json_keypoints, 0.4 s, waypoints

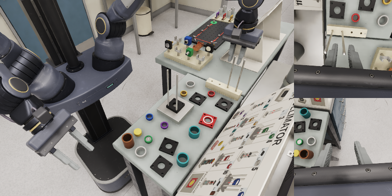R 510 -216 177, 60 22 -77, 35 -94 0, 48. L 575 396 178, -1 0 -100, -99 -12 1, 22. Base. Camera 834 -220 630, -56 41 -72, 67 74 -9
{"right": {"points": [437.9, -242.7, 268.6, 498.6, -184.3, 176.6, 522.1, -247.7, 176.8]}, "left": {"points": [576.0, 396.3, 298.5, 554.3, 393.5, 178.6, 596.0, 398.5, 178.3]}, "base": [0.0, 0.0, 0.000]}

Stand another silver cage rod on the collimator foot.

{"right": {"points": [437.7, -242.8, 268.6, 498.4, -184.5, 176.7, 522.0, -247.9, 176.8]}, "left": {"points": [576.5, 395.4, 287.3, 555.0, 392.6, 167.4, 596.7, 397.6, 167.1]}, "base": [-0.1, 0.1, 0.000]}
